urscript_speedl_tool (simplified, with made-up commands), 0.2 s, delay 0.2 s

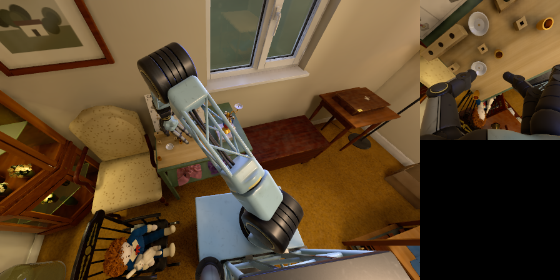R -259 830 630, 2 100 -1, 94 -3 -34, 57, tips 0 -42 176, 30 125 157, 0 39 178, -30 124 157. Base. Head -7 54. Camera 1741, 0 81 58, 100 0 0

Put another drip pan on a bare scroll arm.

speedl(in_tool([-0.028, -0.036, 0.092, 0.00, 0.00, 0.00]), a=5)
rq_move(158)
set_thumb([0.000, 0.000, 0.000])
set_index([0.000, 0.000, 0.000])
set_middle([0.000, 0.000, 0.000])
set_ring([0.000, 0.000, 0.000])
set_base([0.000, 0.000, 0.00])
set_head([0.00, 0.00])
